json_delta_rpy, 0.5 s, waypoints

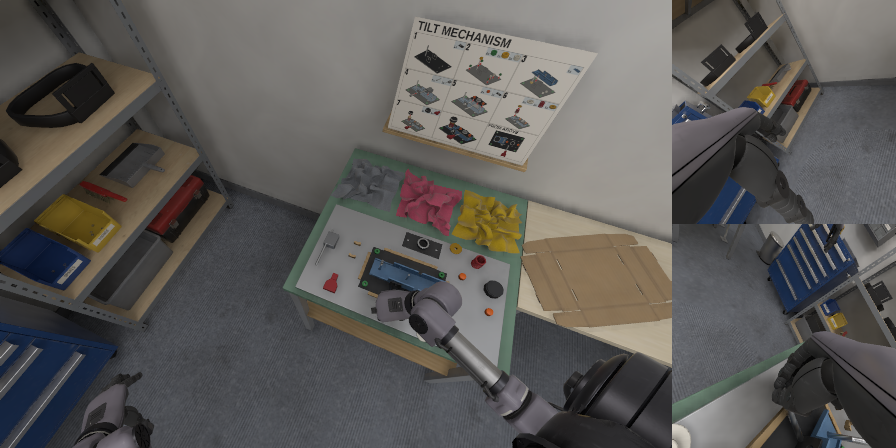R 285 -275 809, 14 -20 -97, 51 85 -11, 3, tips 16 37 124, 21 49 122, 5 60 125, -12 43 56, -28 40 50. L 455 340 889, 0 0 -100, -100 0 0, 96, tips 15 12 123, 26 -105 124, 5 -106 125, -16 -106 122, -40 -102 103. Base. Head -36 60. Camera 214 -38 1667, 41 -29 -87, -58 -81 0

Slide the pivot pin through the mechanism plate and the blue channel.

{"right": {"position": {"x": -4.0, "y": 6.7, "z": -0.1}, "rotation": {"roll": -0.3, "pitch": -0.3, "yaw": 0.0}, "grip": 0.00, "thumb": {"thumb_x": 0.0, "thumb_y": 8.3, "thumb_z": -2.8}, "index": {"index_x": 0.0, "index_y": -0.2, "index_z": 0.1}, "middle": {"middle_x": 0.0, "middle_y": -10.0, "middle_z": -4.5}, "ring": {"ring_x": 0.2, "ring_y": 0.1, "ring_z": 0.0}, "little": {"little_x": 0.3, "little_y": -0.5, "little_z": 0.5}}, "left": {"position": {"x": 1.1, "y": -1.6, "z": 0.0}, "rotation": {"roll": -0.1, "pitch": 0.0, "yaw": 0.0}}, "base": {"forward": 0.1, "left": -0.1, "turn_left": 0.0}, "head": {"pan": 0.1, "tilt": 0.0}}
